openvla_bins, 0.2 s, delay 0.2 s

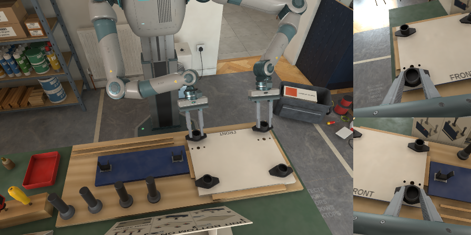R 90 75 1047, 12 96 23, -98 15 -11, 41. L 408 34 1067, 7 98 19, -100 8 -3, 41. Base. Camera 1749, -3 -69 -73

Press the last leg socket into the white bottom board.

129 135 128 128 128 128 2 129 136 127 128 128 128 61 128 128 128
